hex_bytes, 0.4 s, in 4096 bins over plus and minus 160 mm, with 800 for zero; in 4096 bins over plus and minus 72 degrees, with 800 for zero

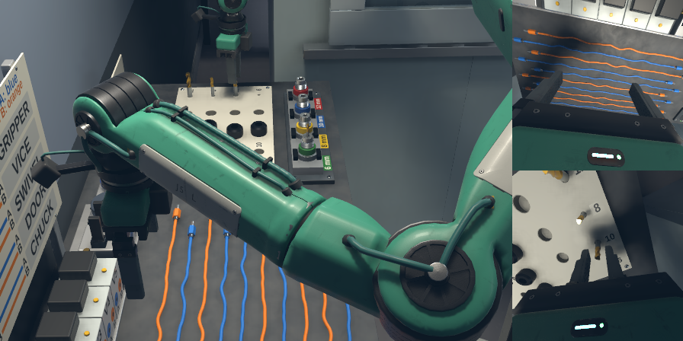R -72 741 1428, 0 100 0, 26 0 97, 25. L -157 559 596, 0 100 0, 1 0 100, 110. Base. Camera 1676, -1 59 81, 100 2 0

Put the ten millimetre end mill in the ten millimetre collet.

8027FD910800800800C5C800800800800800800000800800800
